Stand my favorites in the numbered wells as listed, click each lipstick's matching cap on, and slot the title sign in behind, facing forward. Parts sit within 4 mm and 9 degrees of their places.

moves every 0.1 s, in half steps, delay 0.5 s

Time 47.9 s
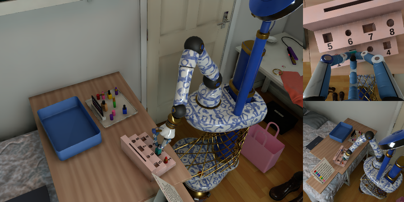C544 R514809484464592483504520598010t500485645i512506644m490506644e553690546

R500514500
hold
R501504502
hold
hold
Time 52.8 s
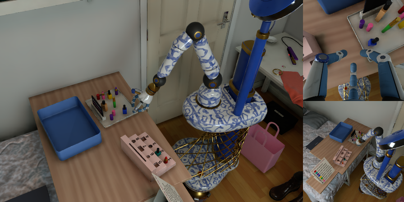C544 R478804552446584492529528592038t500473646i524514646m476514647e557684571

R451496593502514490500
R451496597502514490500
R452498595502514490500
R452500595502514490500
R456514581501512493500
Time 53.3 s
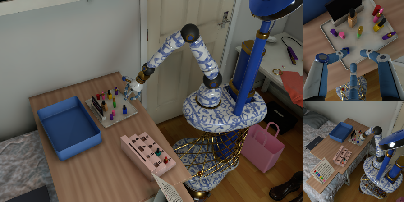C544 R465804577450587498541526587038t500473646i524514646m476514647e551688572

R466528565502510495500
R481532537501506497500
R494528514
R499518503
hold
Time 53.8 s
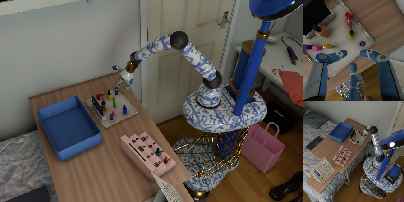C544 R453803601459591503553521582038t500473646i524514646m476514647e537697570

hold
hold
hold
R496510500
R492522502t500501500i498499500m502499500
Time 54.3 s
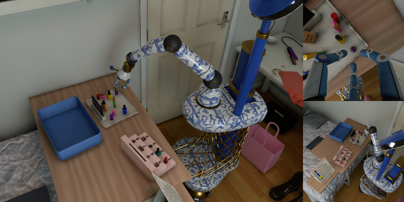C544 R448810610461592505558519579038t500473646i524514646m476514647e529704573

R488534502t500502500i496498499m504498499
R485538501t500501500i499499500m502499500
R485536501i499499500m502499500
R489526501t500505499i494496498m506496498
R495512503t500499500i499500500m501500500
R498504501t500504499i494497498m506497498
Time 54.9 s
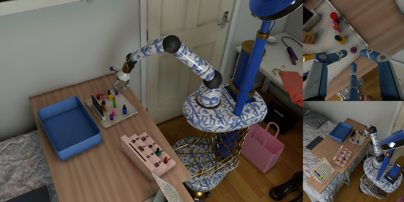C544 R447813610461592505558519579037t500474646i523514646m477513647e528706574

Rt500500501i501501501m498501501
Rt500502500i498499500m502499500
Rt500499501i501501502m499500502
Rt500504501i498498501m502498501
Ri497498501m503498501
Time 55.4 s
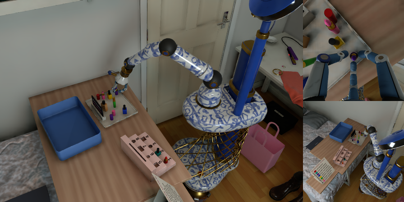C544 R444821611461592505558519579027t500477646i518511645m482510645e524712576

Rt500505500i496497500m505497500
Rt500506500i495497500
Rt500505498i495497497m506497497
Rt500509496i490494494m511494494
Rt500511494i486492491m514492491
Ri487492493m513493493
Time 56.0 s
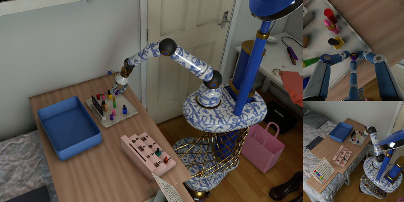C544 R444821611461592505558520579022t500480647i517510647m484509647e524712576

Ri487492493m513493493
hold
Rt500510495
hold
hold
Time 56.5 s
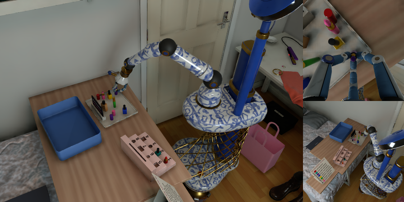C544 R444821611461592505558520579013t500485646i513508645m488507646e524712576

R500488500
R500472500
R504446495
R507426487501498502500
R517420468500496504500
R528426449499494507500
